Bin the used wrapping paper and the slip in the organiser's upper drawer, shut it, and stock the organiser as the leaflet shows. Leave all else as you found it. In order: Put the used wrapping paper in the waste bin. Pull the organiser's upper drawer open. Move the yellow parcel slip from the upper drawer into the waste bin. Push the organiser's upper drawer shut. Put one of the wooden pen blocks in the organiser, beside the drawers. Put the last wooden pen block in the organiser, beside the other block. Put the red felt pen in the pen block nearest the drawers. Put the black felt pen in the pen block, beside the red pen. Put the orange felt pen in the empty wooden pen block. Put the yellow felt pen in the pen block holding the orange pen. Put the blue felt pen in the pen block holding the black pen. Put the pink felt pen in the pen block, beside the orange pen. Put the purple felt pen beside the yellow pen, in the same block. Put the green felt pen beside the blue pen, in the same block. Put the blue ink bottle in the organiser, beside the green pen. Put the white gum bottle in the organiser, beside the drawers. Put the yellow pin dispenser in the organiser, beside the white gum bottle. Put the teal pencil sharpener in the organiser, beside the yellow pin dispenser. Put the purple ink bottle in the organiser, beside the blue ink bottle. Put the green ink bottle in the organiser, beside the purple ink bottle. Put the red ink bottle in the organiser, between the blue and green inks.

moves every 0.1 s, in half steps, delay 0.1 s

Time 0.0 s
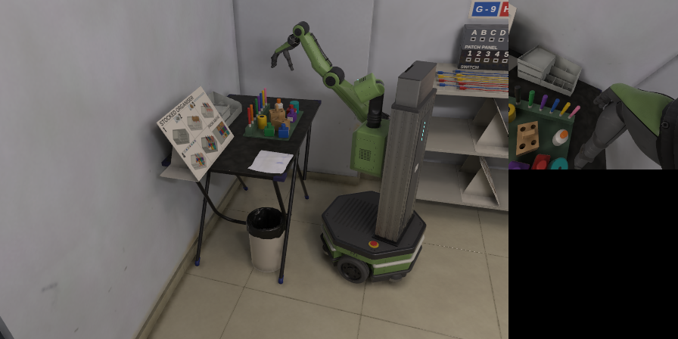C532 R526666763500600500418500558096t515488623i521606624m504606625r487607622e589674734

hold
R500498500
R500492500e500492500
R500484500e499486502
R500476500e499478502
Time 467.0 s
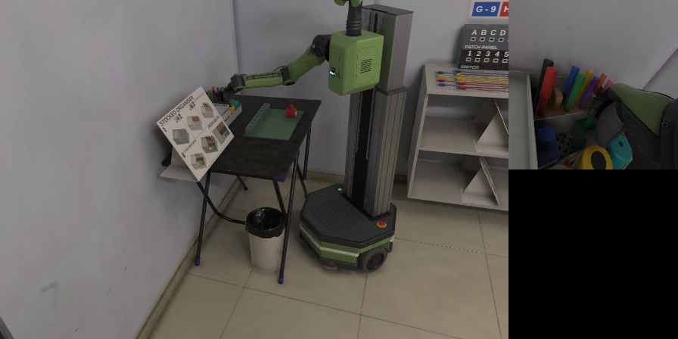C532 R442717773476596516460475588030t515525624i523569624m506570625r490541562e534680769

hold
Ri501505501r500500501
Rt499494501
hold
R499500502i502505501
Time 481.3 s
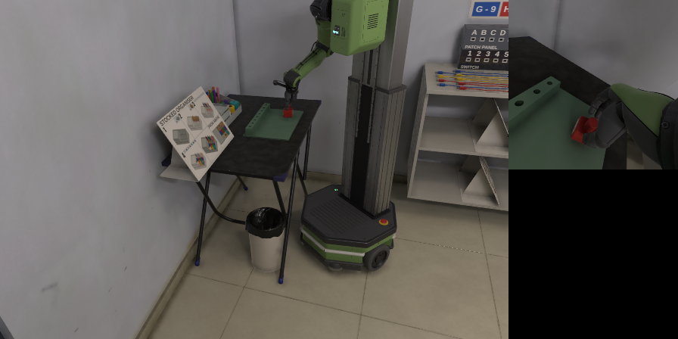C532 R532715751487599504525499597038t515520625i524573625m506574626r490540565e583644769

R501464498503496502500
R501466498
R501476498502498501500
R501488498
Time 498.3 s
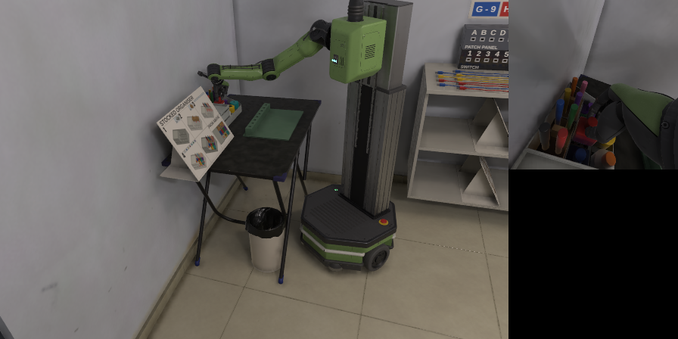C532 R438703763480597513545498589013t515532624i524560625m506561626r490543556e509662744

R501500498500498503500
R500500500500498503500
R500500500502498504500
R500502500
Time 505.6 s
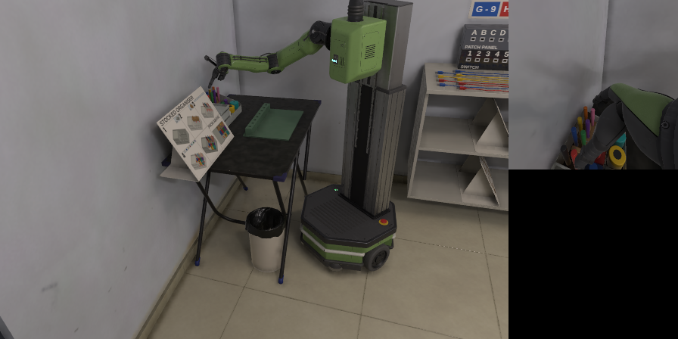C532 R434679762449584521529493595096t515488623i524606624m507606625r490540566e516658757

R498470486507486510500
R497472483506486509500
R497472483505486511500
R497474480505486511500
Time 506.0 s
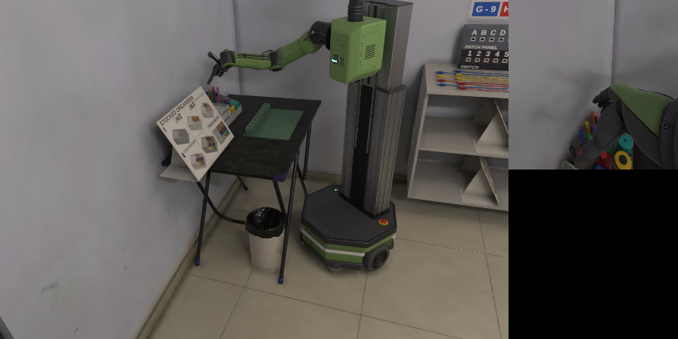C532 R433673759441578519520491598096t515488623i524606624m507606625r490540566e518656761

R499476477505484511500
R500478476506484509500
R502478477506484509500
R501478474504484508500
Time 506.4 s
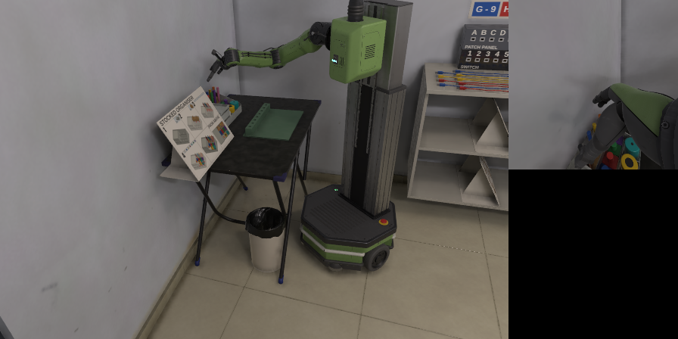C532 R432667755433573515510488599096t515488623i524606624m507606625r490540566e519654764

R501478474504484508500
R503482475504486508500
R505484476503488507500
R503490485502492504500
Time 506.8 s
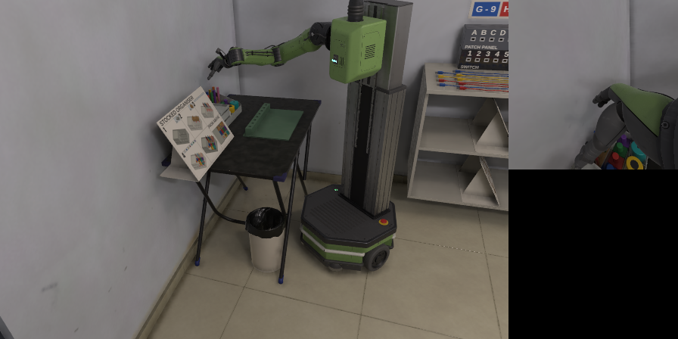C532 R432663750428569510499485599096t515488623i524606624m507606625r490540566e521652767

hold
hold
hold
hold
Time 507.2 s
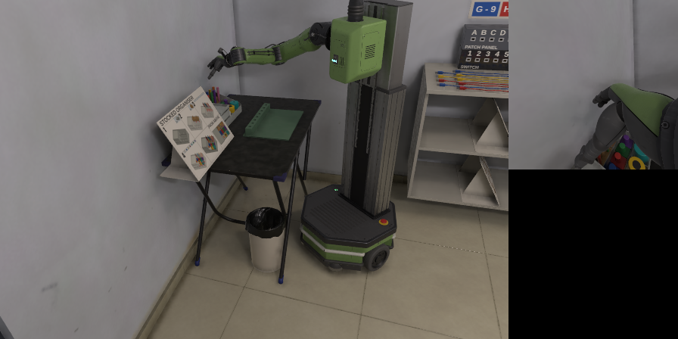C532 R433661748426567508496484599096t515488623i524606624m507606625r490540566e521651768

hold
hold
R501500498
hold
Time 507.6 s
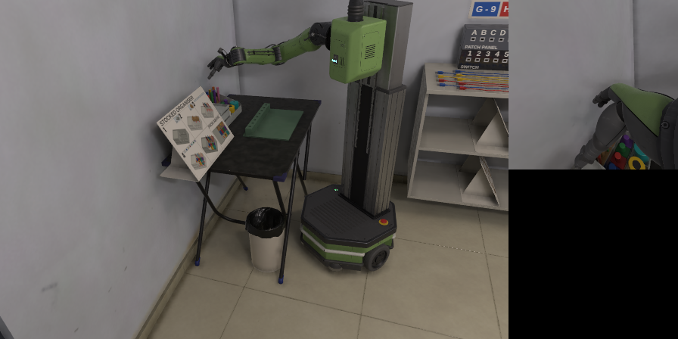C532 R433662748426567508496484599096t515488623i524606624m507606625r490540566e521651768

hold
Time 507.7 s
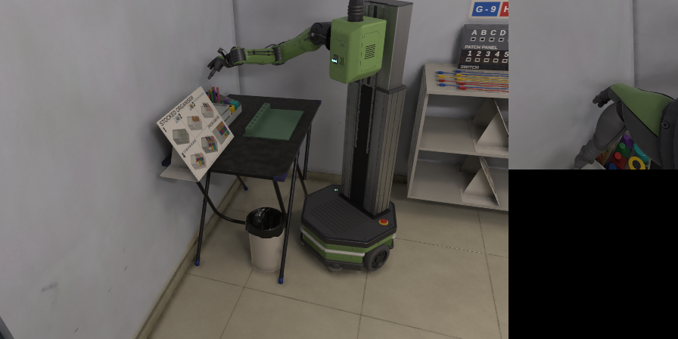C532 R433662748426567508496484599096t515488623i524606624m507606625r490540566e521651768

hold
hold
hold
hold
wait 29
done
